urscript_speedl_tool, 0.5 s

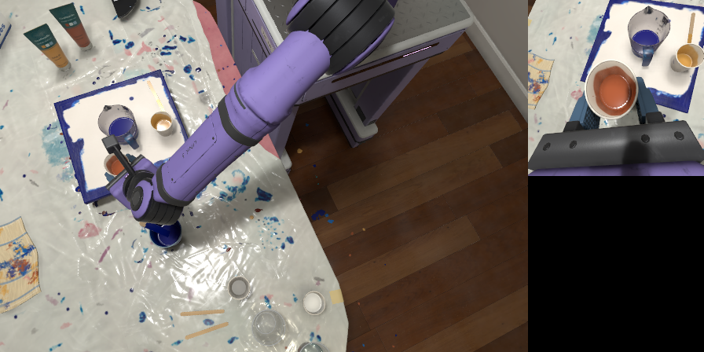R -252 750 234, -57 65 51, 66 0 75, 45. Camera 991, 7 95 29, 100 -7 0

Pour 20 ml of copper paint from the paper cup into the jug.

speedl(in_tool([0.066, -0.027, 0.115, -0.10, 0.01, 0.09]), a=5)
rq_move(138)
